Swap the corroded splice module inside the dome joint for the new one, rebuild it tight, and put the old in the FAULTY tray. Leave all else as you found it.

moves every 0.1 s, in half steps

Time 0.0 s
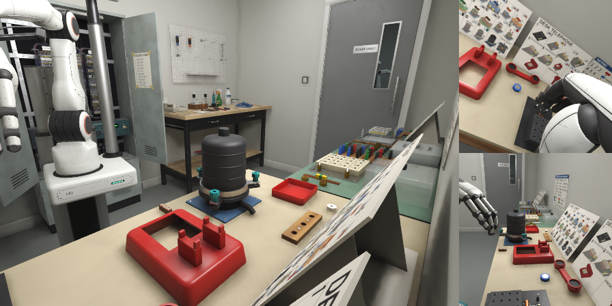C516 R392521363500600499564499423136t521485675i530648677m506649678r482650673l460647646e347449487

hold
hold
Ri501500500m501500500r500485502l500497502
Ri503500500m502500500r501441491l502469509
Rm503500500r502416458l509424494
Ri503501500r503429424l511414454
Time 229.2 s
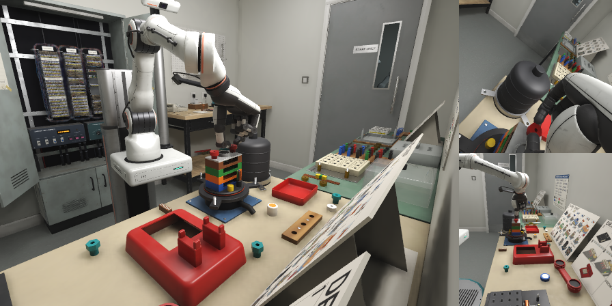C516 R502544424503600501564497577008t525546655i525587657m509564589r486561579l469559572e425460477

R497500501t500506498i501494498
R497498501t500499500i500501500
hold
Rt500498500i500502500
Rt500497500i500503500
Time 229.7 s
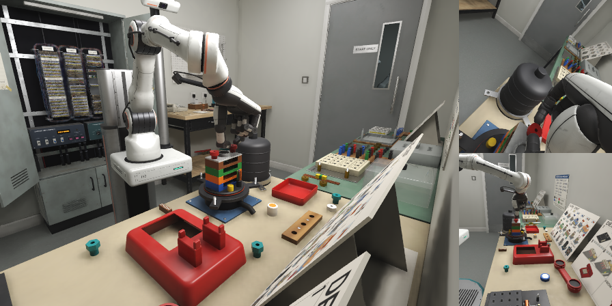C516 R502544424502600503562497578010t524544655i525588657m509564589r486561579l469559572e426460476

Rt500495500i499506500m500500502r500499501l500499501
Rt500497500i499504500m500499508r500498506l500498505
Rm500499508r500498505l500498504
R497498501500504500500m500500509r500498509l501498508
R497496501500536500500i500500499m500500508r500499506l501499505
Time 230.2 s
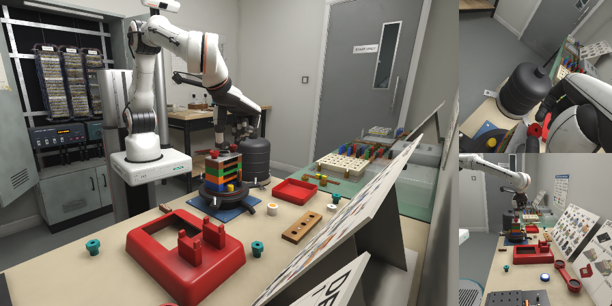C516 R502544424502600503565497576016t524541655i524593657m509563599r486558587l469556579e426460476

R497496501498574499500m500499507r499500505l501500504
R496494503498594499500r500500503l500500502
R495496504498594499500m500500502r500500503l500500502
R496498503496586498500l500500502
R498496504496572498500i500499500r500499502l501500502
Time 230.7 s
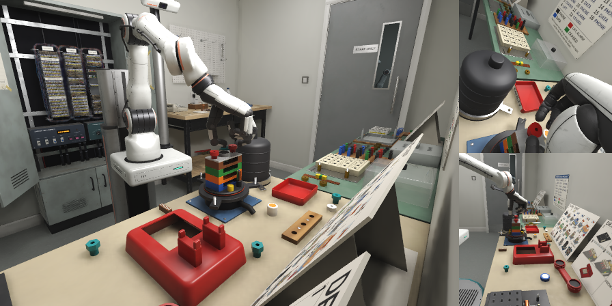C516 R502544424502600502600498504015t524541655i524593656m509562605r486558592l469556583e412451495

R498496504496562498500
R497498501496558500500l501499501
R497498501496554500500
R499496502496544500500
R499496502496538500500
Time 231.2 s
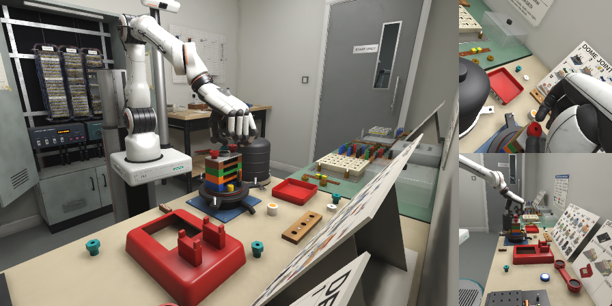C516 R502544424503600499590497457015t524541655i524593656m509562605r486557594l470555584e405448508

R499498502497536501500
R499498502498538499500
R499498502498538499500
R498498504497536501500
R499498502499536502500
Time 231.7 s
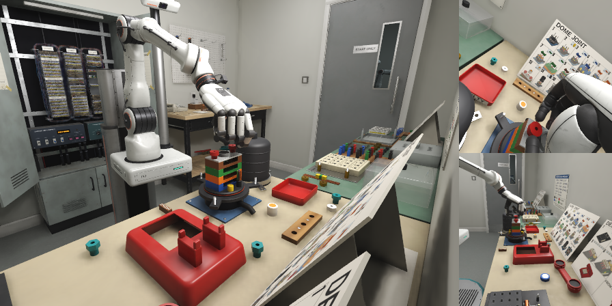C516 R502544425503600498570497429015t524541655i524593656m509562605r486557594l470555584e401448512

R500498500499536502500
R500498500499536502500
R500498500497536501500
R500498500497538501500
R497498501498550504500
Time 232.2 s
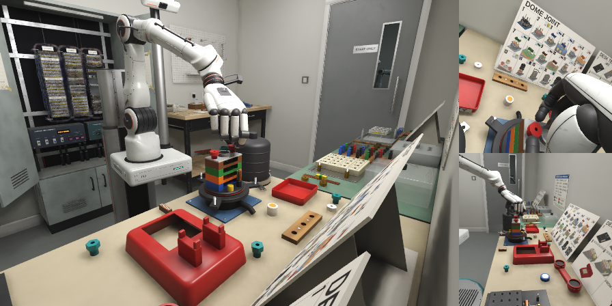C516 R502544425502600497540497408015t524541655i524593656m509562605r486557594l470555584e402448512

R497498501498564504500
R500498500499570502500
R501498498499578502500
R500500500498588504500
R502500501500592504500
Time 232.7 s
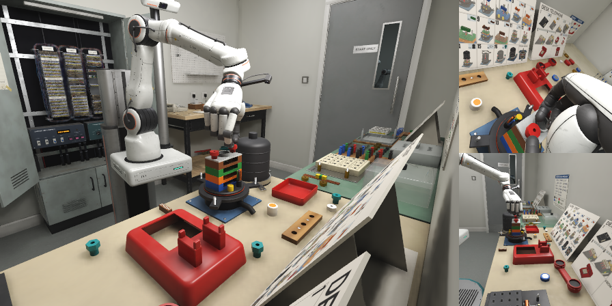C516 R502543425500600496469496405015t524541655i524593656m509562605r486557594l470555584e416450505

R502500501501594503500
R500502500501596503500
R499504502503598504500
R499504502503592504500t500502500i500497500
R499506502503556504500t500505500i500495500
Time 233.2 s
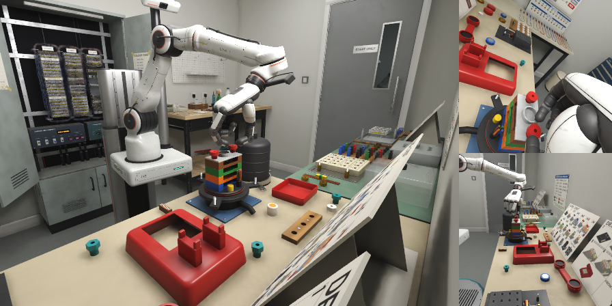C516 R502544424497600497408496462014t524542655i524591656m509562605r486557594l470555584e441461492

Ri501495500
Ri501495500
Rt500502500i500499500
Rt500500499i500497499
R497500501501498498500t500501498i500497498m500500498r500500498l500500498
Rt500502498i501495498m500500497r500501497l500501497
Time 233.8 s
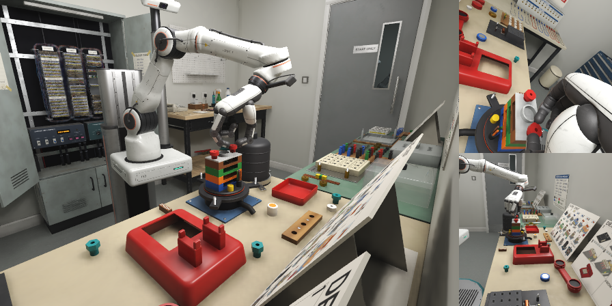C516 R502544425496600499407496464008t524545654i525587656m509562605r486557593l470555584e444463490

R497498501500492500500m500500497r500501497
R497498501500458500500m500500498r500501498
R497498501500422500500t500503500m500500498l501500499
R496498503501406498500r500500499
R497500501501402498500
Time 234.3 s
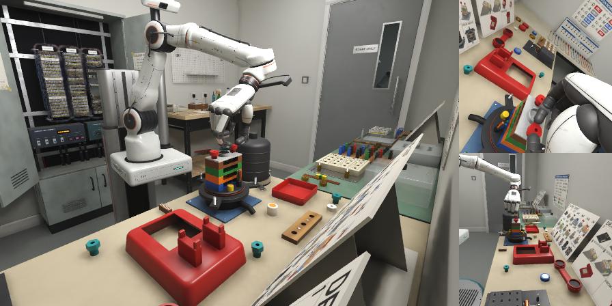C516 R502544424497600498435496424008t524545654i525587656m509562601r486558590l470556581e432455498

R496500503499402497500
R496500503499406497500
R496502503499412497500
R496502503499420497500
R496502503501426498500
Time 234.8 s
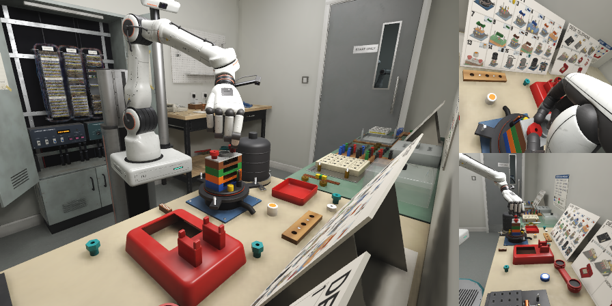C516 R502544424499600497507497400008t524545654i525587656m509562600r486558590l470556581e408449508

R496502503501432498500
R495502502502448496500
R495502502500458496500
R496502503499464497500t501502499i501494498m500500499r499500499l500500499
R496502503501466498500
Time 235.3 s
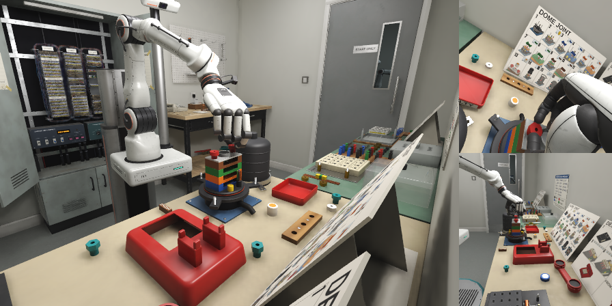C516 R502544424501600497559497419007t524546654i525588656m509562600r486558589l470556581e401448512

R496502503503464499500
R496502503501464498500r500501499
R496502503501464498500m500500499
R496502503501464498500l500500499
R497502501503464499500r500500499
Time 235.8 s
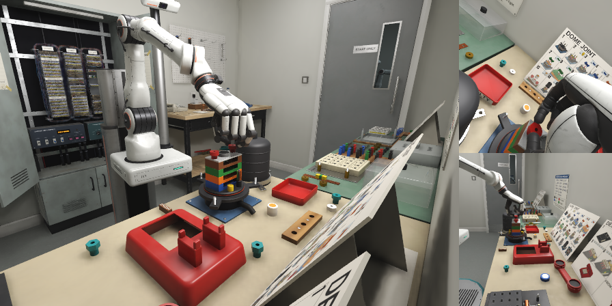C516 R502544424502600497583497444007t525546654i525588656m509562599r486558588l470556580e402448511

R497502501503464499500
R496502503503462499500
R496502503501460498500t500503499i501494498
R496502503501452498500
R497502501503444499500t500504498i501493497
